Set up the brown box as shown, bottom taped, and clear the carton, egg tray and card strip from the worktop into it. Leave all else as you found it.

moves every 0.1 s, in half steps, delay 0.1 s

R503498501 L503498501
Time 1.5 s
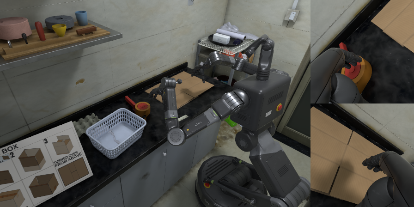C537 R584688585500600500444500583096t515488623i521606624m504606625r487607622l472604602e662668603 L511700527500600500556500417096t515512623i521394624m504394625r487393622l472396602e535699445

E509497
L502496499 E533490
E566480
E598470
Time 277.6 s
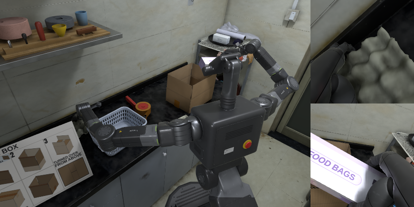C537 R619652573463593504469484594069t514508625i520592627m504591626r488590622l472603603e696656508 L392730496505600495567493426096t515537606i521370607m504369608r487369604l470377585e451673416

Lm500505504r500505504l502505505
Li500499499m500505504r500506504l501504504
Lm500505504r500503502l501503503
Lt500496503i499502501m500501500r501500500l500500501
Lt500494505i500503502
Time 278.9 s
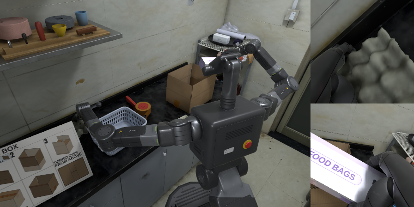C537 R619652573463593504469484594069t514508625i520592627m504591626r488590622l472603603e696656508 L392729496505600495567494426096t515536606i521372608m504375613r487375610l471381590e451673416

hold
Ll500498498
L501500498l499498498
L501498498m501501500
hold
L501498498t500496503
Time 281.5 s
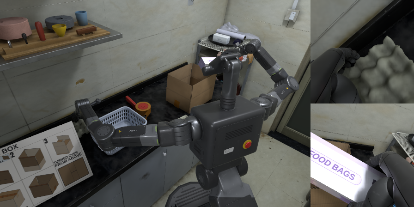C537 R619652573464593504469484594069t515508625i520592627m504590626r488590622l472603603e696656508 L392722496504600496567495426096t515519619i521386620m504386622r488393621l473406607e451671415

Lt500494503m500507503r500505500l500507502
Li500507503m500507502r500504500l500508501
Lt500496502i500507503m500508502r500504500
Lt500496502r500504500l500504500
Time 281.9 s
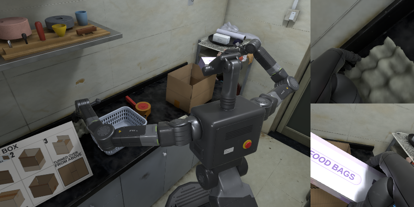C537 R619652573463593504469484594069t515508625i520592627m504590626r488590622l472603603e696656508 L392722496503600497567495426096t515514622i521392623m504389624r488398622l473414609e451671415

Lt500496501r500504500l500504500
Lt500497501i500505501m500506501r500504500l500504500
Lt500494501i500504500r500505500l500504500
Lt500493501i500503500r500505500l500504500
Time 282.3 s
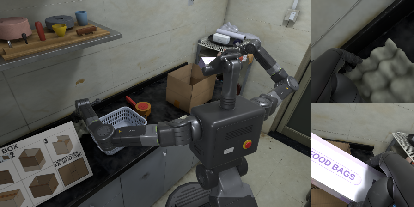C537 R619652573463593504469484594069t515508625i520592627m504590626r488590622l472603603e696656508 L392722496503600497567496426096t515509624i521399626m504394625r488404622l473420609e451671415

Li500500499m500505500r500505500l500504500
Lt500496499m500506500r500505500l500504500
Lt500497500m500507501r500505500l500504500
Lt500496500i501494499m500501501r500505500l500504500
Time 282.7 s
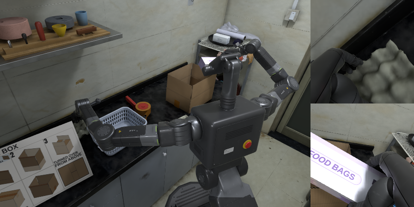C537 R619652573463593504469484594069t515508625i520592627m504590626r488590622l472603603e696656508 L392722496503600497567496426086t515501624i520402626m504397624r488410622l473425609e451671415

Lt500495500r500505500l500505500
Lr500505500l500505500
Lt500496500i500496499r500505500l500505500
Lt500496500m500501500r500505500l500505500
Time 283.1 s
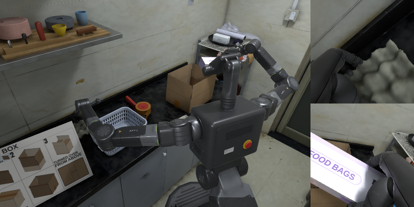C537 R619652573463593504469484594069t515508625i520592627m504590626r488590622l472603603e696656508 L392722496503600497567495426083t515496624i521399626m504396625r488417622l473431609e451670415

Lt500496500r500505500l500505500
Lt500496500r500505500l500505500
Lt500496500r500505500l500505500
Lt500496500r499505500l500505500
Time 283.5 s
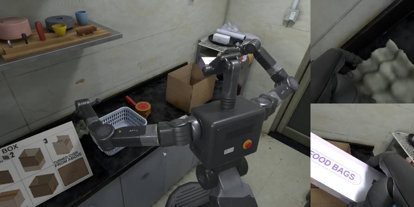C537 R619652573463593504469484594069t515508625i520592627m504590626r488590622l472603603e696656508 L392722496503600497567495426080t515492624i521397625m504395625r488423622l473437609e451671415

Rt499527497 Lt500496500r499505500l500505500
Lt500496500r500505500l500505500
Lt500500501i500501500m500508501r500501500l499502501
L501500498t500521499i500503500m499507501r500472500l498467499
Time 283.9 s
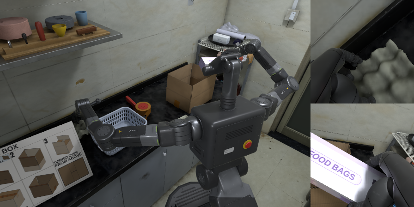C537 R619652573463593504469484594069t515508625i520592627m504590626r488590622l472603603e696656508 L392722496503600497567495426077t515488625i521397625m504396625r487429622l473443609e450671415

L501494498t500524498i500501500m499508501r500479501l496461497
L502488496499500497500t500515498i500506499m500508500r500480499l500472497
L504480495498500495500t500501500i500503500m500504501r500496499l503490497
L506478490498498488500t500492501i500505500m500499500r500501499
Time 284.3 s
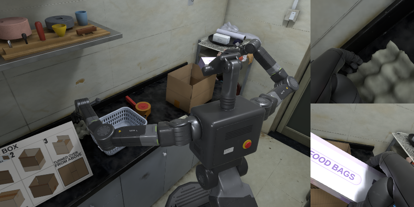C537 R619652573464593504469484594069t514508625i520592627m504591626r488590622l472603603e696656508 L392721496505600496567494426089t515508623i521403625m504404625r487405622l470407608e450670415

L511480483498496480500t500492501i500504500m500496500
L511486485498496480500
L507492492i500501500m500502500
Lt500493501i500503501m500506500
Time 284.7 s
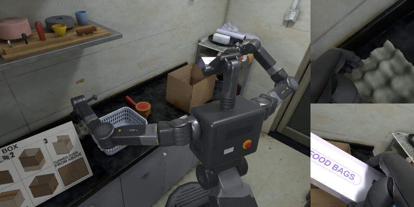C537 R619651573464593504469484594069t514508625i520592627m504591626r488590622l472603603e696656508 L395717493517598495567484428080t515500625i521408625m504401625r487407622l473409608e450669416

Lt500499500i501500500m500505500
Li500501500m500499500
Lt500494500i500503500m501500500
Lt500502500i500499500m500501500
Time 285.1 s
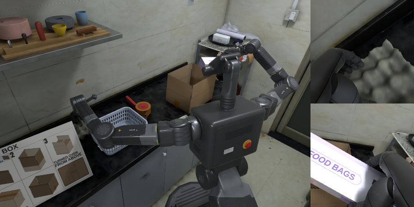C537 R619651573464593504469484594069t514508625i520592627m504591626r488590622l472603603e696656508 L395717493517598494567484428076t515498625i521409626m504405625r487407622l473409608e450669416

Lt500502500i500498500r500499500
Lt500504499m500502500r500499500
Lr501500500
Lm500501500r500501500
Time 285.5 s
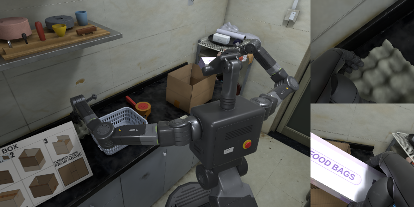C537 R619651573464593504469484594069t514508625i520592627m504591626r488590622l472603603e696656508 L395717493517598494567484428076t515499625i521408626m504407625r487407622l473409608e450669416

hold
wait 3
L501506498
L501514498
L501518498
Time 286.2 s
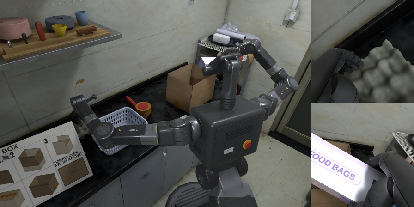C537 R619651573464593504469484594069t514508625i520592627m504591626r488590622l472603603e696656508 L395718493517598494567484428076t515499624i521408626m504408625r487408622l473409608e450669416

L499516502
L491512516500504500500
L483510532498510499500
L487508542499510497500m500494501
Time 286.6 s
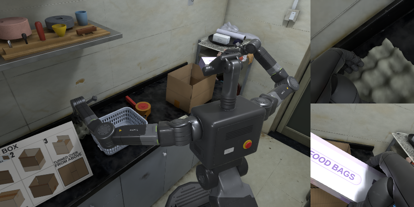C537 R620651573463593504469483594069t514508625i520592627m504591626r488590622l472603603e696656508 L393720495516599495566485426073t515499624i521408626m504413624r487408622l473409608e451670423

L501506546498510499500m500492501
L522506546498506499500m500491501
L540506549m501490502
L551506549
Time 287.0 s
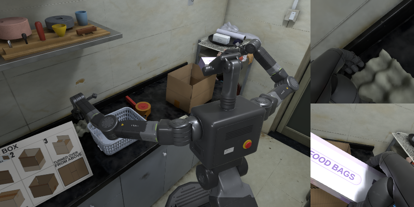C537 R619652573464593504469484594069t514508625i520592627m504591626r488590622l472603603e696656508 L394721505516598494562485423076t515499624i521408626m503407625r487408622l473408608e453671432

L553496550m500501500
L554494548m500504499e505498515
L554496548
Rt498527497 L554496548
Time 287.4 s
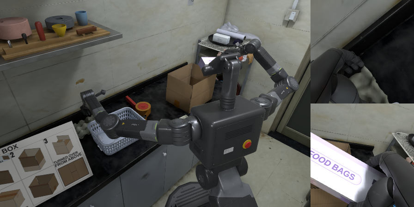C537 R619651573464593504469484594069t514508625i520592627m504591626r488590622l472603603e696656508 L405721517517598493562484423077t515499624i521408626m504407625r487408622l473408608e454671435

L554498548
L552498543
L554498537
L552498526
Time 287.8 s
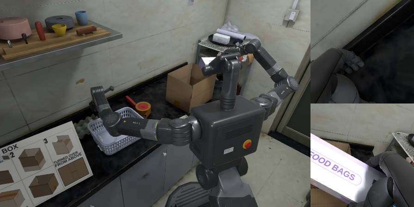C537 R619652573464593504469484594069t514508625i520592627m504591626r488590622l472603603e696656508 L417721527517598493562484423076t515499624i521408626m504407625r487408622l473408608e456672440

L549498512
L548498498
L543494490
L526476489e492488484
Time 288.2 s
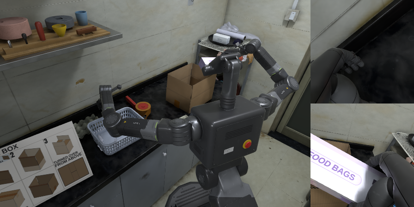C537 R619652573463593504469484594069t513508625i520592627m504591626r488590622l472603603e696656508 L427721529516598493562485423076t515499624i521408626m504407625r487408622l473408608e455673436

R501498498 L509458495
L501446498
L501448498500502500500
L501466498
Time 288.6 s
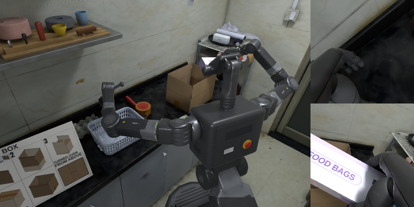C537 R619652573463593504469484594069t513508625i520592627m504591626r488590622l472603603e696656508 L430713528517598493562484423076t515499624i521408626m504407625r487408622l473408608e454669436

hold
Rt500527497
hold
L494498493
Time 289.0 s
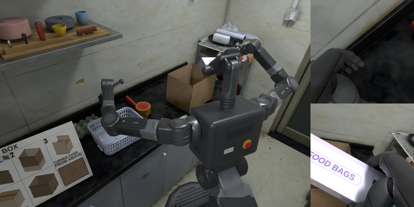C537 R619652573463593504469484594069t514508625i520592627m504591626r488590622l472603603e696656508 L430710528516598493562484423076t515499624i521408626m504407625r487408622l473408608e454669436

L469498466500496500500
L440500434500492500500
L427502420500492500500
L426504418500494500500
